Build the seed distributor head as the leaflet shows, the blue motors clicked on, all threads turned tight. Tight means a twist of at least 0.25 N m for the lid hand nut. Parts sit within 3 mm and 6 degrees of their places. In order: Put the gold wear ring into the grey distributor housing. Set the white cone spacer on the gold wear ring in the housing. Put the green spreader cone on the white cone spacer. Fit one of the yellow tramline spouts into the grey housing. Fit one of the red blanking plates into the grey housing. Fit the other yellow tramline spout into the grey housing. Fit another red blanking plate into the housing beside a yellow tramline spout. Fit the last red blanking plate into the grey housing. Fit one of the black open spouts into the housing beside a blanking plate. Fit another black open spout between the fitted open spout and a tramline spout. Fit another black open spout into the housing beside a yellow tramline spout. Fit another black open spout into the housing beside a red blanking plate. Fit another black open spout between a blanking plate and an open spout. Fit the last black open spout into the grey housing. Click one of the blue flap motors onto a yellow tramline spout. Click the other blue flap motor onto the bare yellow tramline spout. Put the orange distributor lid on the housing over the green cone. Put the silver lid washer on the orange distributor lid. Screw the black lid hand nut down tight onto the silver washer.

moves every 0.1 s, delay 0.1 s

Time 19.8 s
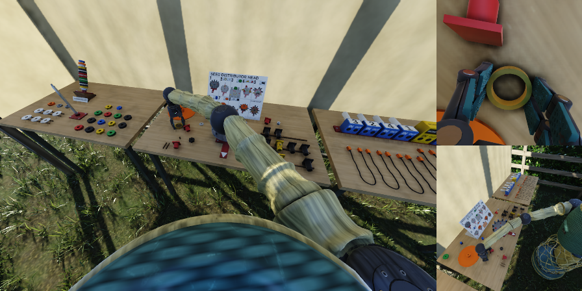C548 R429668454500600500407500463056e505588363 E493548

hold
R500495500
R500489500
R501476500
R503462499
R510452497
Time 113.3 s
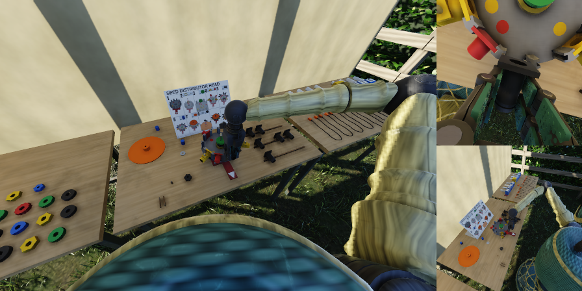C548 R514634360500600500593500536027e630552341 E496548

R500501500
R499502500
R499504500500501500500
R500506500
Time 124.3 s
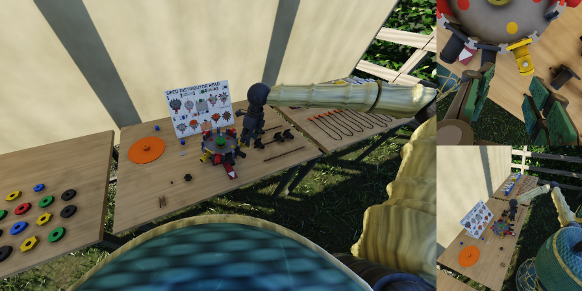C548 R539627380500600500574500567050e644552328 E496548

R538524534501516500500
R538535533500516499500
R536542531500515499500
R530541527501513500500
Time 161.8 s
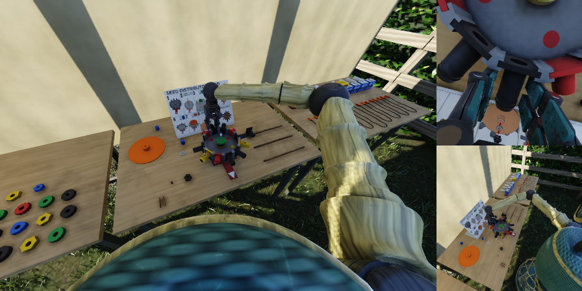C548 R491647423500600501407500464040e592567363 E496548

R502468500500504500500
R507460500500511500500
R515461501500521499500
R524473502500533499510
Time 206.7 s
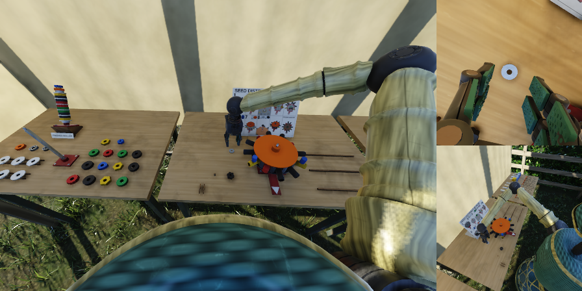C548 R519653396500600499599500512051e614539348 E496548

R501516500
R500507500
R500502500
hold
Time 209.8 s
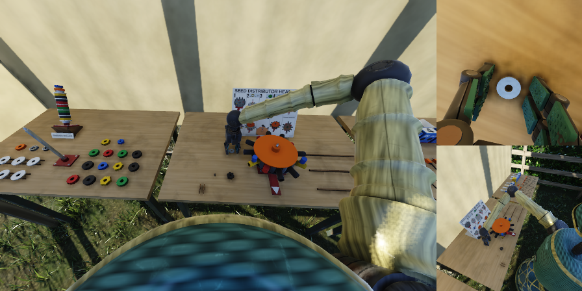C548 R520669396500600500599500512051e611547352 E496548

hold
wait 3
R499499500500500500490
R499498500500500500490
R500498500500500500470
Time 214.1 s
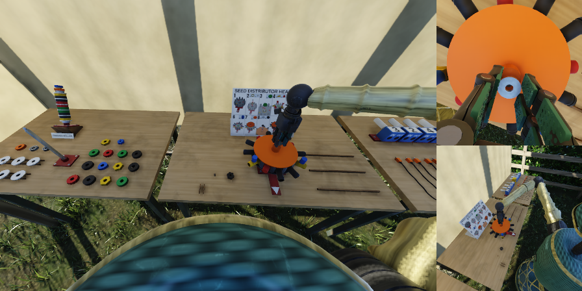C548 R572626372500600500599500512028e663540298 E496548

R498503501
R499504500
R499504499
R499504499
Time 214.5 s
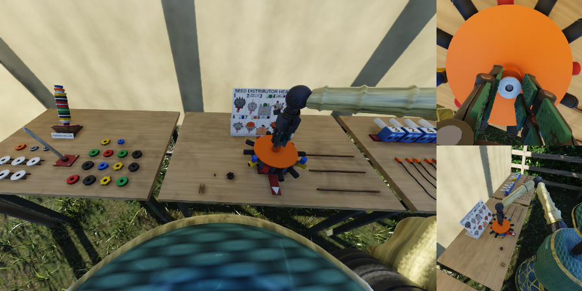C548 R572628372500600500599500512028e662540299 E496548

R499504500
R499504500
R499504500
R499505500
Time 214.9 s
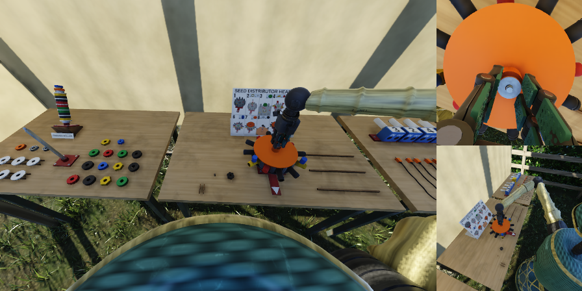C548 R572630372500600500599500512028e662540299 E496548

R499505500
R499504500
R499504500
R499500500
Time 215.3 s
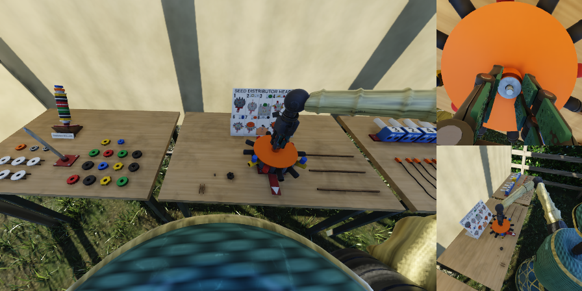C548 R572631373500600500599500512028e662540300 E496548

hold
hold
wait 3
R500499500
hold
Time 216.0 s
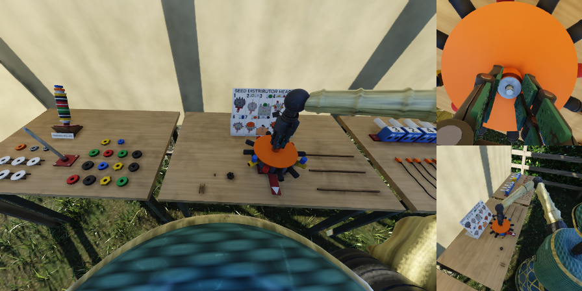C548 R572631372500600500599500512028e662540300 E496548

R500502499
R500504499
R500504499
hold
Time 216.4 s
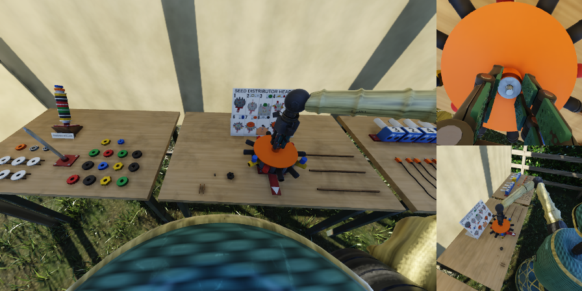C548 R572631373500600500599500512028e662541300 E496548

hold
R500503500
R501502500
hold
R500502500
hold
R499502499
R500502499
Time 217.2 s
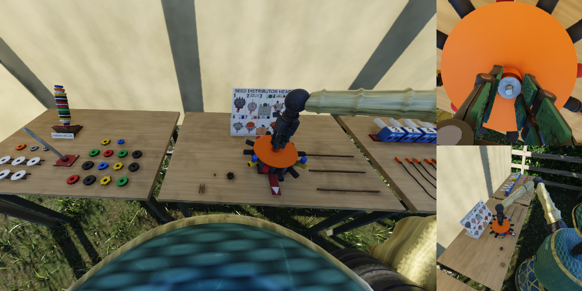C548 R572631373500600500599500512028e662541300 E496548

hold
R500501500
R500501500
hold
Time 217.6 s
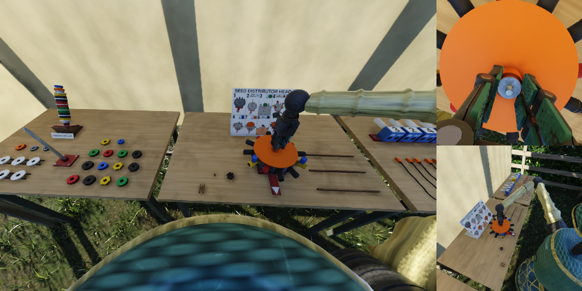C548 R572632372500600500599501512028e662541300 E496548

hold
R499500500500500500517
hold
hold
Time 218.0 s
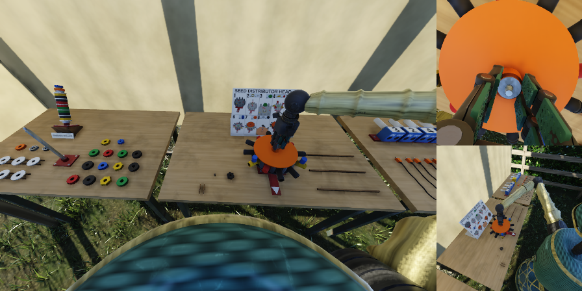C548 R572632372499600500599501512032e662541300 E496548

hold
R500499500
R500495500
R499488499
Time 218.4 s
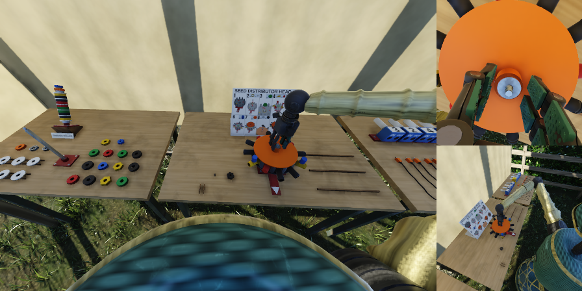C548 R572632372500600500599501512045e662541300 E496548

R496475498500499500500
R491466497500496500512
R478470492500488499500
R464481486500480499500
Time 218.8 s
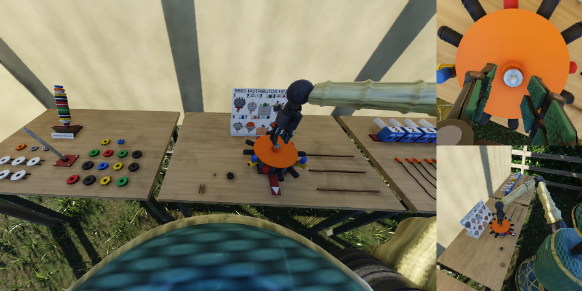C548 R570621371499600500599501517049e662538298 E496548

R448492481500471500500
R437502476500465500500e469484537
R431513473500462500500e460487546
R430524473499461500500e453491552
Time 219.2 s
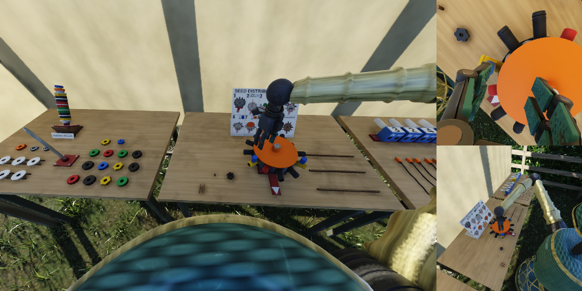C548 R546618363501600501581499559057e652529309 E496548

R435534475499463501500
R443541478499468501500
R458545483500476501500
R472546489500485501500
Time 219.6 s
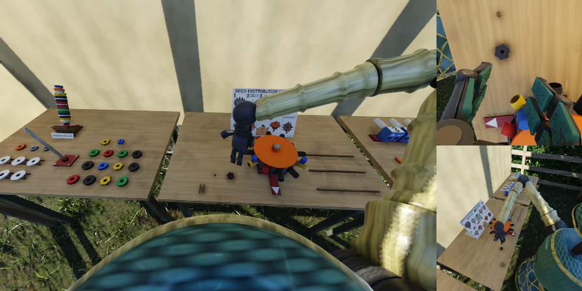C548 R520634353501600500541499591057e630527332 E496548

R487545494500493502500e483525522
R496543498500497502500e491528516
R500538500e494524512
R500531500e496518509
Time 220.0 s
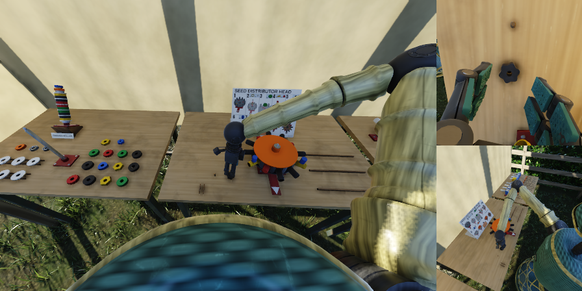C548 R514653351500600500531500595057e620537343 E496548

R499519500e498512505
R500509500
R501503500
hold
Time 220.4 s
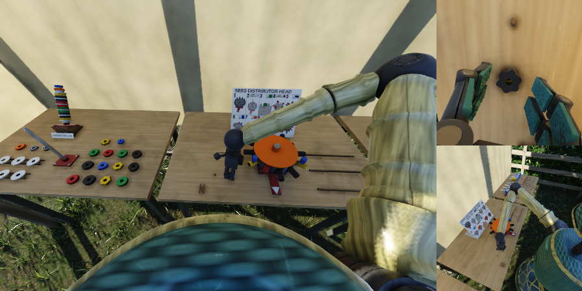C548 R514660351500600500531500595057e618542346 E496548

hold
hold
R499503500500501500500
R499507500
R499512500
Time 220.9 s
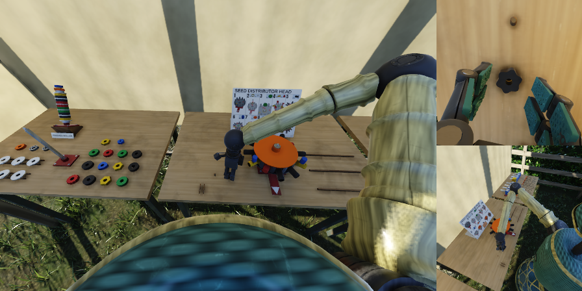C548 R514660351500600500532500595057e618542347 E496548

R499516500
R499514499
R499509499
hold
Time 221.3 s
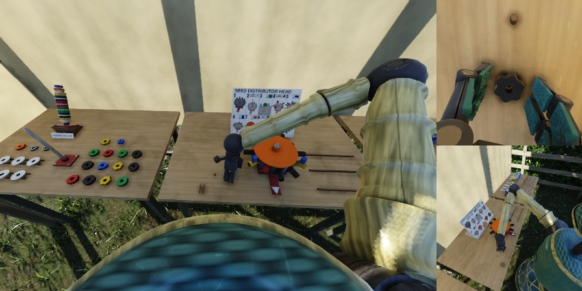C548 R514666351500600500532500595057e616546348 E496548

R500501500
R500500500500501500465
hold
hold
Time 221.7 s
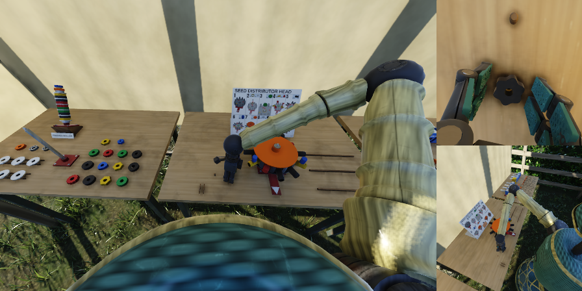C548 R514667351500600500533500594057e616546349 E496548

hold
hold
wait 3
R500496500
R500489500
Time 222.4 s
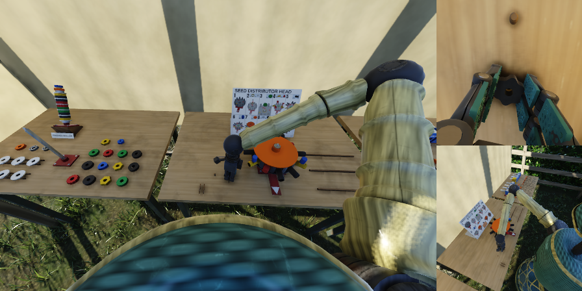C548 R514667351500600500533500594033e616546349 E496548

R500476500
R501463500500498499500e509479489
R505454502500492499500e515476483
R511451505500485500500
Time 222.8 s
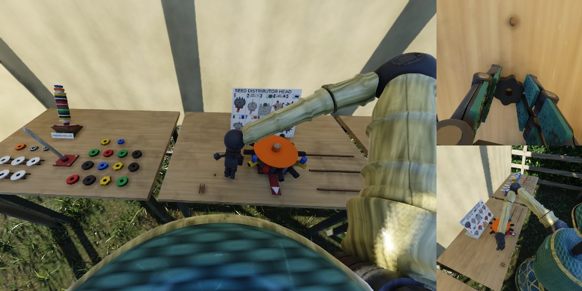C548 R514658351500600500532500595033e618540346 E496548

R520451508499475500500
R528453511499466500500
R531457512500462500500
R531462513500461499500e534498469
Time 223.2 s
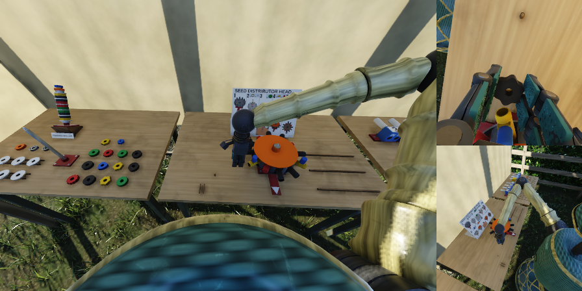C548 R523636354499600500497500600033e631531333 E496548

R530466513500460499500e533510472
R531474513500460499500e531515474
R533482513500460499500e527514476
R533488513500459499500
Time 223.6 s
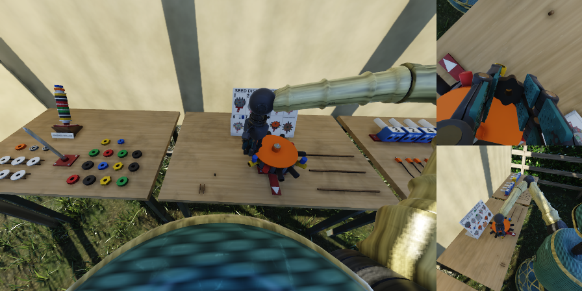C548 R536622359499600500441499581033e646534319 E496548

R532494513500458499500
R532499513500458500500
R533501514500458500500
R534502514500457499500
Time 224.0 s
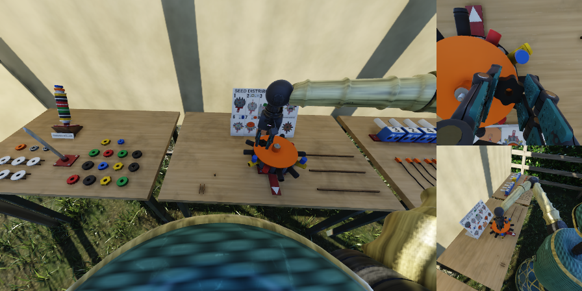C548 R551619364499600500405499531033e656540309 E496548

R533504513500457499500
R532507513500457500500e515518483
R528510511500463500500e513518486
R520512508501474499500
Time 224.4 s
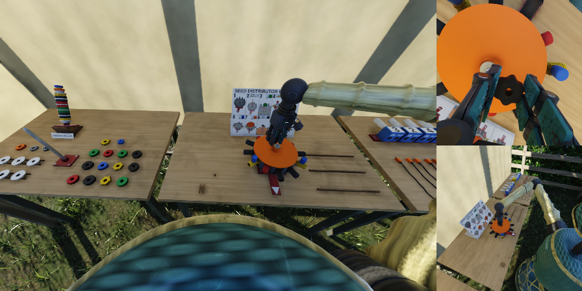C548 R566621370499600499406499467033e663547301 E496548

R511510504501485499500
R503506501
R500502500500498500500
hold
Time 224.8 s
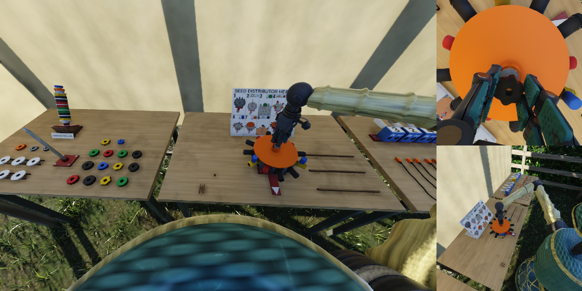C548 R572625372500600500417500444033e665550299 E496548

hold
hold
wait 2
R500501499
R500502498
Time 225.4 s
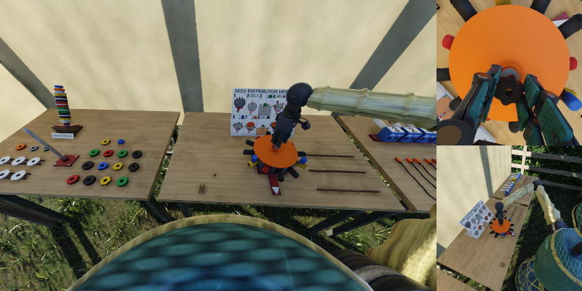C548 R572625372500600500418500443033e665551299 E496548

R500503497
R500504498
R500505500
R500505500
